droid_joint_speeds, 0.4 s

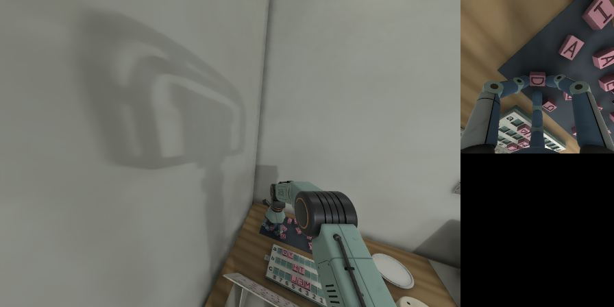R joints 6 52 68 1 52 92, 607 -64 22, 0 0 -100, -14 -99 0, 26, tips 0 -22 146, 19 12 146, -16 9 146. Torso joints 261. Base. Camera 65 203 742, 90 -7 -44, -7 -100 0

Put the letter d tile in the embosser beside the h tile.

[0.00, -0.02, 0.00, 0.00, 0.02, 0.00, 0.84, 0.000, 0.000, 0.000, -0.003, -0.003, -0.001, 0.000, 0.000, 0.000, 0.000, 0.000, 0.000, 0.000]
